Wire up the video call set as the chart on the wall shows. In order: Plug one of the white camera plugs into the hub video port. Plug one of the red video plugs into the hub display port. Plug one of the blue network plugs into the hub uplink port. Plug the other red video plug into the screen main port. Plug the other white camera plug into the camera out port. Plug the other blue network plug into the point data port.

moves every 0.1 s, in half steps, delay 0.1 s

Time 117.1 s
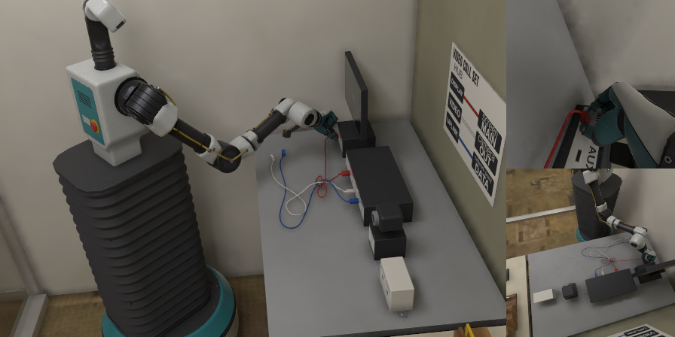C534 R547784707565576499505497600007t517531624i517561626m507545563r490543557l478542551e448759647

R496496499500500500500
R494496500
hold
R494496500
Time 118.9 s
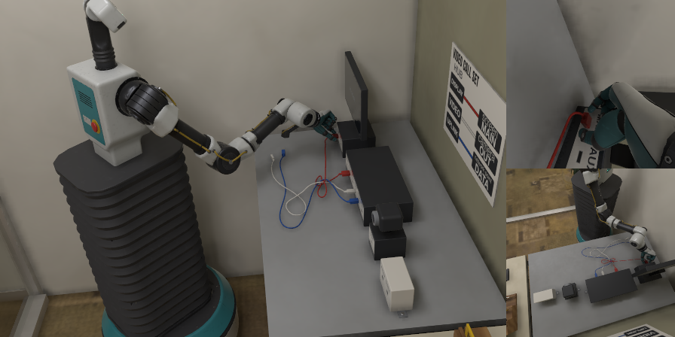C534 R546785707565576499505497600019t515522624i515571625m507543569r490542560l478540555e447760647

R490486501m499500502r500500502l501499504
R482480502m500500502r500500502
R475474501m500501502r500500502
R466468500r500500502
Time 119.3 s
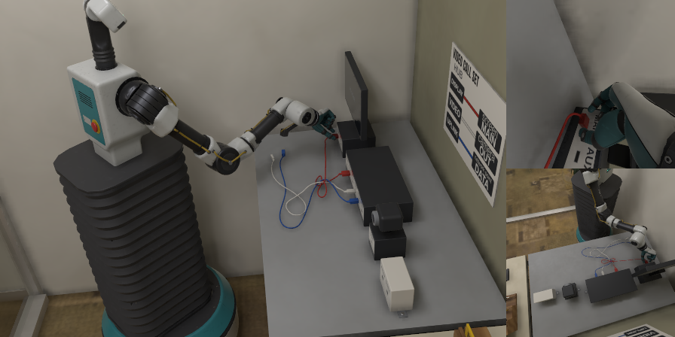C534 R544783707565576499505497600019t515523624i515571626m506543573r490541564l479539559e446760647

R460462500
R456456499r500499501
R454454500
R460462500
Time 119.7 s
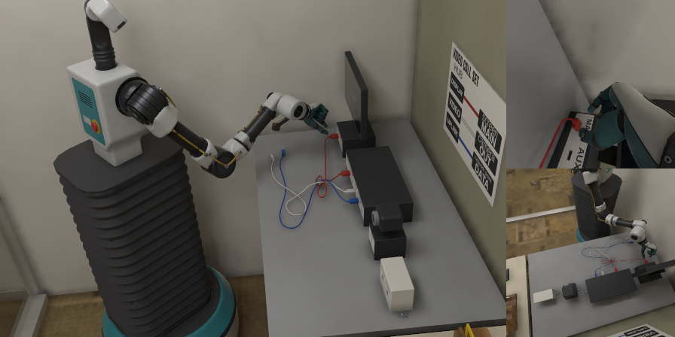C534 R537775707565576499505497600019t515523624i515571626m506544574r490541566l479539560e442763646

R471468501
R484482501
R494492500
hold
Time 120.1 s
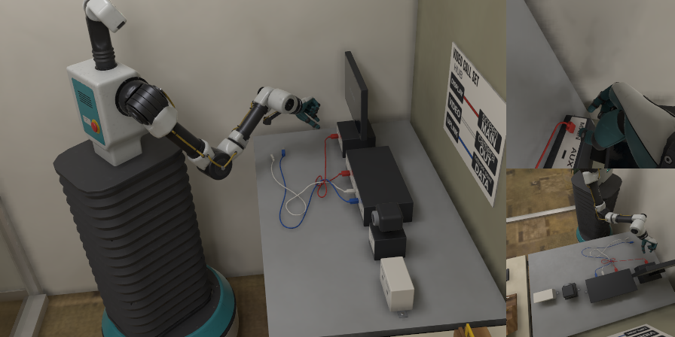C534 R531769707565576499505497600019t515523624i515571626m506544574r490540566l479539560e439764647

hold
R491498497504506505500t500503500i500495499
R481500493510512514500t501511498i502487497m500500498r500501499l500500498
R469502489517518522500t500504499i500495499m500500499r500501500l500501500
R461504483523524528500t501512497i502489497m500500498r500500498l500501499
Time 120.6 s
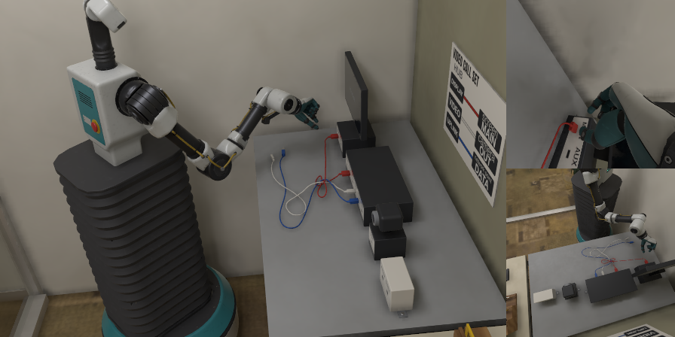C534 R529770706561579499509494599012t515527624i516565625m506544574r490540565l479539559e438765646

R454508481527530533500t500501500i500501500m500500501r500500501l500500501
R452510479530532537500t501509498i501492498m500500499r500500499l500500499
R451510477530532537500t500498501i499502501m500500501r500500501l500500501
R451510476531532539500t499493502i498507502m500500501l500500501
